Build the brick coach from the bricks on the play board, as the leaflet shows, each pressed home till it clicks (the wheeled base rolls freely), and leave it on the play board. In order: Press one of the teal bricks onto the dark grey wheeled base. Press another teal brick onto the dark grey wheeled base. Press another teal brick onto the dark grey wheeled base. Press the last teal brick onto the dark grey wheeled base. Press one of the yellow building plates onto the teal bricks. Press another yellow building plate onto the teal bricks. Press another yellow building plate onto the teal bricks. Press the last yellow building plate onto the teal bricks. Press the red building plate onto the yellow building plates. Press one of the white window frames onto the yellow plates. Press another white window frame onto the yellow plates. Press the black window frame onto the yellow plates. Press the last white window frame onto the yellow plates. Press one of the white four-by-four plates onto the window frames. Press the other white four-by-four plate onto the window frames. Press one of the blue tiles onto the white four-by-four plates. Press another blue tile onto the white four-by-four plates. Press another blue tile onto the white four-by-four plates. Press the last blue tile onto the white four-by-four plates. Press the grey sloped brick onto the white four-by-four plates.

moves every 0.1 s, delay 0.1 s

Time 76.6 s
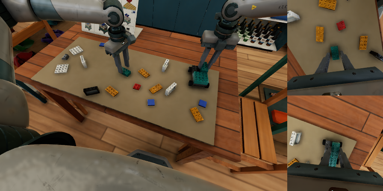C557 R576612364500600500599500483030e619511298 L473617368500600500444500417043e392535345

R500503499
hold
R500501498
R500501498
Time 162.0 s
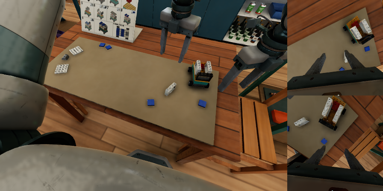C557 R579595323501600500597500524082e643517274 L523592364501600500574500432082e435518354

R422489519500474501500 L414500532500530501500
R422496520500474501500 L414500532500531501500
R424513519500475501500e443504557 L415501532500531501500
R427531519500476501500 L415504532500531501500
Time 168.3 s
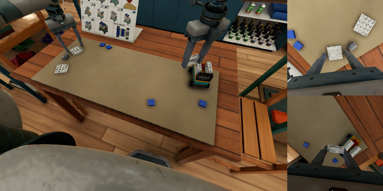C557 R553591351499600499595501532063e620515300 L393620415500600500425500433082e373544333

R550500542501534499500
R541508534501528499500
R531517524501521499500
R518530513501512500500
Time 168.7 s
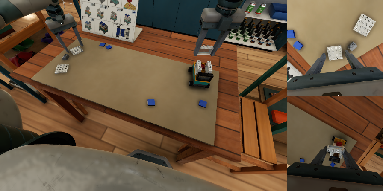C557 R570592366500600499600500491063e622517299 L393620415500600500425500433082e373544333

R509537506
R504535501
R501527499
R500515499
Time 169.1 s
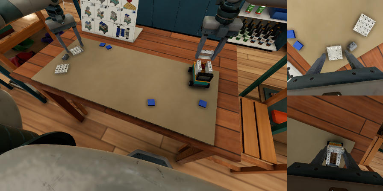C557 R573603369500600500599500483063e623523300 L393620415500600500425500433082e373544333

hold
hold
hold
hold
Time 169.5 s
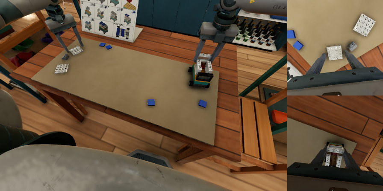C557 R573606369500600500599500483063e623524300 L393620415500600500425500433082e373544333

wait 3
R501502498
R501505498
R501506498
R501505498
hold
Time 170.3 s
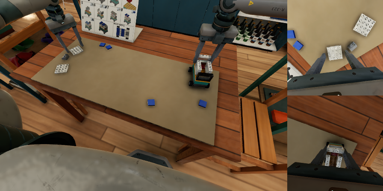C557 R573607368500600500599500483063e623525300 L393620415500600500425500433082e373544333

R500501497
R500501498
R500502498
R501505499
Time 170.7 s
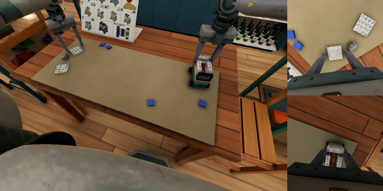C557 R573608368500600500599500483063e623525300 L393620415500600500425500433082e373544333

R501508499
R501509499
R501511498
R501511498
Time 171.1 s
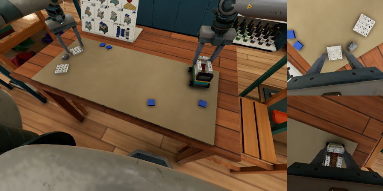C557 R573609369500600501599500483063e624526301 L393620416500600500425500433082e373544333

hold
R501504498
R500500498
R500499498
L501498499
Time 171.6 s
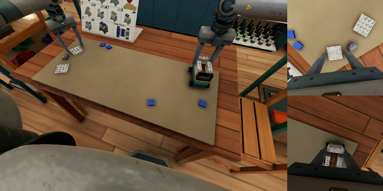C557 R573609368500600500599500483063e623526301 L393620416500600500425500433082e373544333

hold
hold
hold
hold
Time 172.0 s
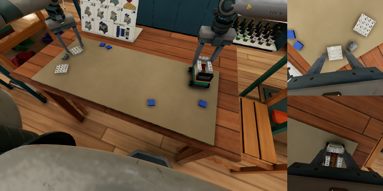C557 R573609368500600500599500483063e623526301 L393620415500600500425500433082e373544333

R501499499500500500510 L501505498
R501499499500500500509 L501510498
L501511498
R500497499 L501508499
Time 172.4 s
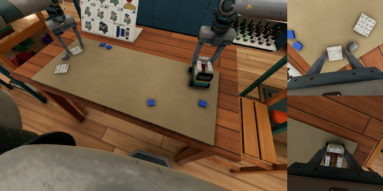C557 R573609368500600500599500483072e623526301 L393622415500600500425500433082e373545333

R500491499 L501503499
R501482499e496491501
R501468497500499500500e497482497
R502457494500495500500 L500498499501500500460
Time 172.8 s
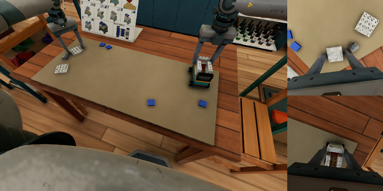C557 R573606368500600500599500483072e623523300 L393624415500600500425500433082e373546333

R505456485500484500500 L500498499500500500460
R509464474500471500489 L501498498500500500460
R514478462500457500500 L501499498500500500490
R518489454500447500478 L501499499500500500490
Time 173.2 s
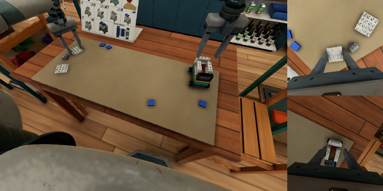C557 R574594365500600500600500497072e625518297 L393624415500600500425500433063e373546333

R519496448499440500500 L501498499500500500490
R519499446499437500500e534508466
R519500446499436500500e532508465 L501494499
R519501446499436500500e531510464 L502490498
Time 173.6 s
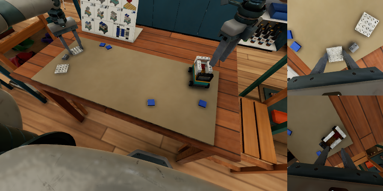C557 R580592347500600501577499563050e639520283 L393624415500600499425500433063e373546333

R519504445499436500500e530513463 L509481496501501500500
R519507445499436500500e529515462 L520473493501503500500
R520511445499436500500 L541466488500506500500
R520514445499436500500 L560463483500508500500
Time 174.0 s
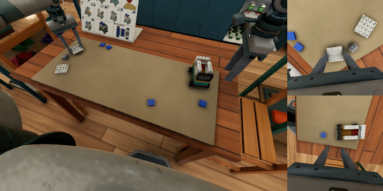C557 R585593333500600501526499597050e647522273 L395620415500600500425500434063e372544332

R519515445499436500500 L575461479500510500500e514483511
R519516446499437500500 L582461476500512500500e518481513
R519515447499438500500 L584461474499512500500e524481517
R517513450500441500500 L586462474499512500500e530480520
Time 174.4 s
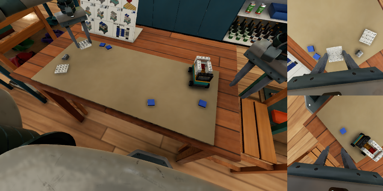C557 R592598313500600500449500586050e657531256 L419606408500600501417500444063e376537335

R514510459500452500500 L586462474499512500500e535480522
R510507470500465500500 L586462475500513499500e539478523
R506503482499480500500 L586463475500513499500e543479523
L585465475500512499500e547479523
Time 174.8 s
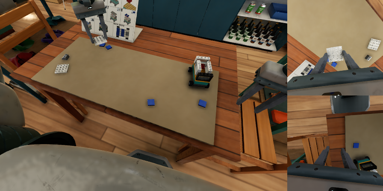C557 R596602301500600501413499550050e661534245 L447595400500600500410500455063e387530342

L585472474499512500500e552481523
L585479475499512500500e557484523
L586487474499513500500e560488522
L586494475500512499500e563492521
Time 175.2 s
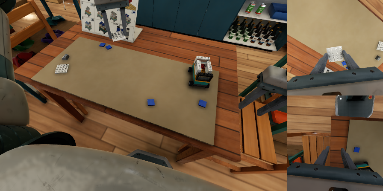C557 R597602300500600500411500545050e661535244 L474586393499600500405499468063e404524349

L585498475500512499500e564495518
L585499475500512499500e569496516
L585499475500513499500e573497513
L585499475500513499500e574497509
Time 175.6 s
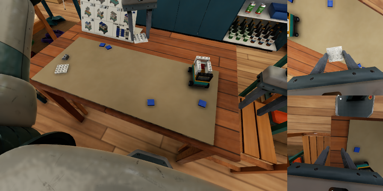C557 R596602300500600500411500545050e661535244 L498585386500600500402499479063e420522353

L585499475500512499500
L585499475500512499500
L585499475501512499500e581503497
L585501474501512499500e583504492
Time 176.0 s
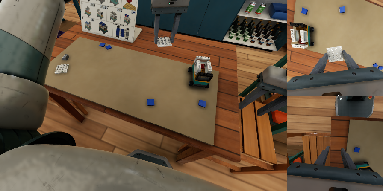C557 R596602300500600500411500545050e660534244 L529585377500600499400500495063e450522355

L585507474501512499500e582505486
L583515475500512499500e583511482
L575525478501511499500
L564530481501510499500
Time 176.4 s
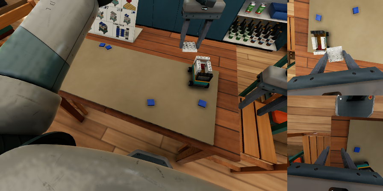C557 R596602300500600500411500545050e660534244 L557588369499600499400500509063e476524350

L544527487501507499500
L525520492
L510511496
hold
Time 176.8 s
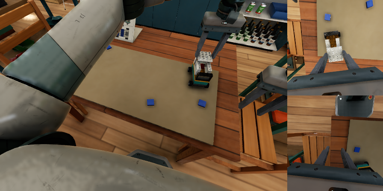C557 R596602300500600500411500545050e660534245 L571596365500600500401500516063e487530347

L500501499
hold
hold
hold
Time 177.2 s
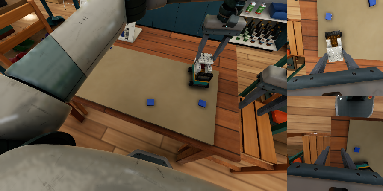C557 R596602300500600500411500545050e660534244 L572597365500600500401500516063e488530347

hold
L498499500
R497499500 L496499500
hold
hold
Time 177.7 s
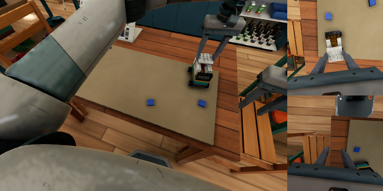C557 R596602300500600500411500545050e660534245 L571597365500600500401500516063e487530347

hold
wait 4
L499501499
L499503499500501500500
L499505499
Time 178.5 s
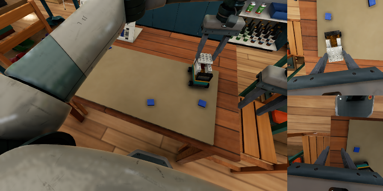C557 R596602300500600500411500545050e660534245 L571597365500600500401500516063e487530347

L498506499
L498508499
L498511499
L499513499
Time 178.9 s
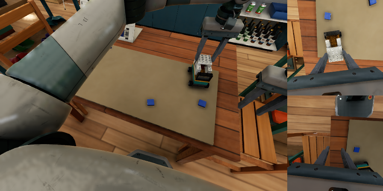C557 R596602300500600500411500545050e660534245 L571599365500600500401500517063e487531348

L499516499
hold
L499513500
L499506500
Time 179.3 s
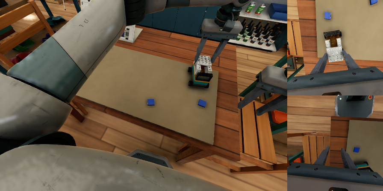C557 R596602300500600500411500545050e660534246 L571600365500600500401500517063e488532348

L498500499e502498499
L498499499
hold
hold
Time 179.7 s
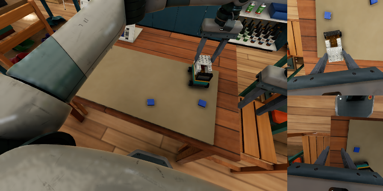C557 R596602300500600500411500545050e660534245 L571600365500600500401500517063e487531348

hold
hold
hold
hold
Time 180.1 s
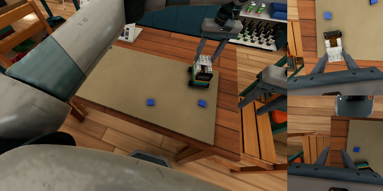C557 R596602300500600500411500545050e660534245 L571600365500600500401500517063e487531348

L499499500500500500510
L499499499500500500509
L499499499
hold
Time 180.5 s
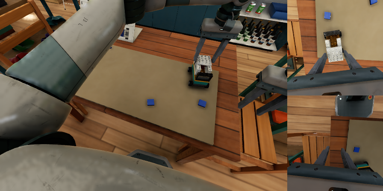C557 R596602300500600500411500545050e660534245 L571600365500600500401500517072e487531348

hold
L499498499
L499495499
L499489499
L494478500
L485465500500499500500
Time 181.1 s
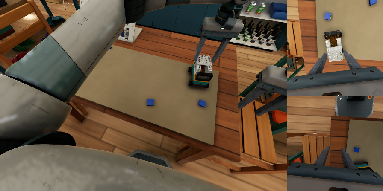C557 R596602300500600500411500545050e660534245 L571598365500600500401500517072e487530347

L467458502500498500505
L446460503500497500500e449475514
L427471503500497500505e431479518
L416482503500497500500e419485518
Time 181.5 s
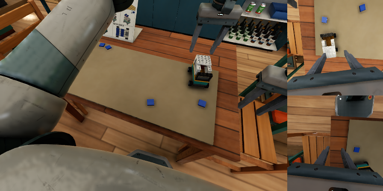C557 R596602300500600500411500545050e660534245 L557586366500600501401500515082e473522351

L411492503499496500500e415493515
L409497504499496501500e414497510
L408499504499496501500
L408499504499496501500
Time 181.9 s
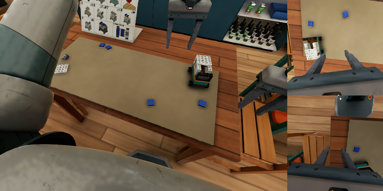C557 R596602300500600500411500545050e660534245 L533584367501600501401501511082e452520355

L408500503499496501500e415506495
L408500503499496501500e416506489
L408500503499496501500e418506484
L408500504499496501500e419509479
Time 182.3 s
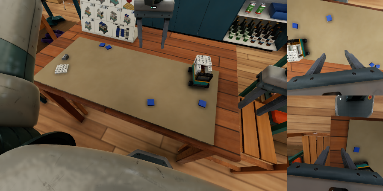C557 R596602300500600500411500545050e661534245 L501584369500600501400500506082e417521353

L408502504499496500500e420511474
L408506504500495500500
L409512504500495501500
L409520504500496501500
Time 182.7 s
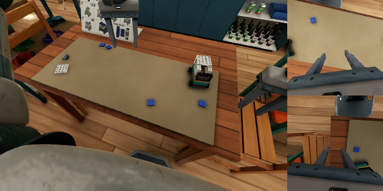C557 R596602300500600500411500545050e661535245 L472586371501600500400501501082e391526343

L410528504500496501500e433526459
L409533503500496501500e436527455
L410534504500496501500e442524453
L410535503500496501500
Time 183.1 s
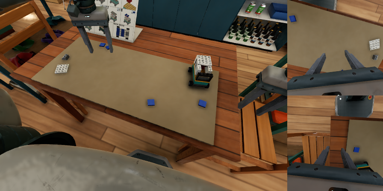C557 R596602300500600500411500545050e661534245 L443595373500600500400500497082e369534329

L410535504500496500500
L410536504500496500500
L410535504500496501500
L410535503500496501500
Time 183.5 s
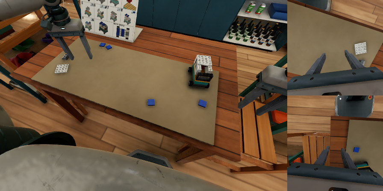C557 R596602300500600500411500545050e661534245 L414607374501600500400501492082e355542313

L415533503500496501500
L423530503501496501500
L441525502
L462518501501498501500
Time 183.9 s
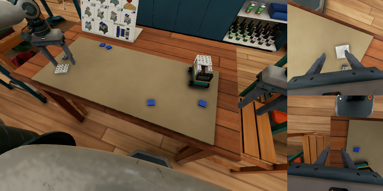C557 R596602300500600500411500545050e661534245 L389617376501600500401501488082e347547301

L481511501
L493505500
hold
hold
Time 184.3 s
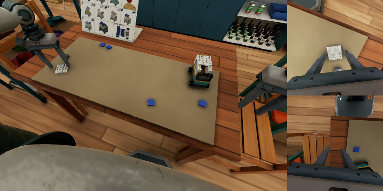C557 R596602300500600500411500545050e661534245 L384620376500600500401500487082e346548300

hold
hold
hold
L501498499
L503498499
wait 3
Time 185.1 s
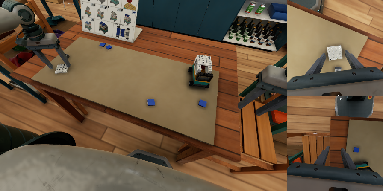C557 R596602300500600500411500545050e661534245 L384620376500600500401500487082e346548300

hold
L500505499
L500511498
L500512498
L501509498
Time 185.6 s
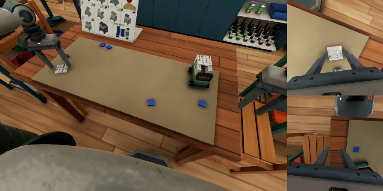C557 R596602300500600500411500545050e661534245 L384622376500600500401500487082e346548300

hold
L501501499500500500460
L500499500500500500460
L500498500500500500460
